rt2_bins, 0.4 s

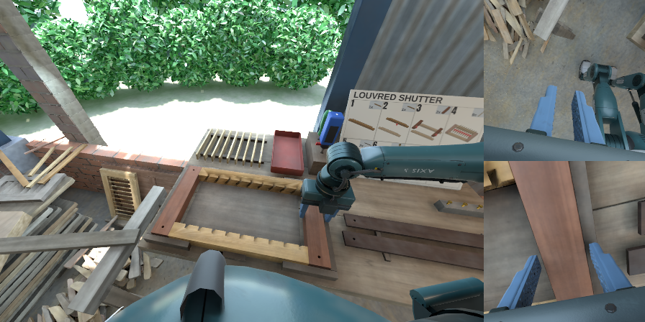R 338 -257 41, -1 0 -100, -33 -94 0, 60. L 260 385 204, 0 0 -100, 0 -100 0, 20. Base. Head -9 43. Camera 111 -13 494, 72 -11 -68, -15 -99 0

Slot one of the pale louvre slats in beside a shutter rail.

0 128 128 155 128 128 128 117 128 128 128 128 128 128 208 128 128 128 128 128
